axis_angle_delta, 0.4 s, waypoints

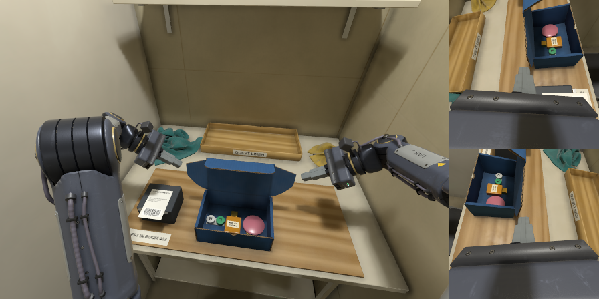R 556 -102 189, 3 78 -63, 95 17 25, 0. L 505 306 192, 22 -74 -63, -97 -7 -25, 0. Base. Camera 56 23 664, 75 20 -63, 26 -97 0

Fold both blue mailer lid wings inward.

right position: 0.0 0.0 0.0; gripper: 0.0
left position: 0.1 0.0 -0.2; rotation: -0.25 -0.93 0.27 0.4; gripper: 0.0
base: 0.0 0.0 0.0
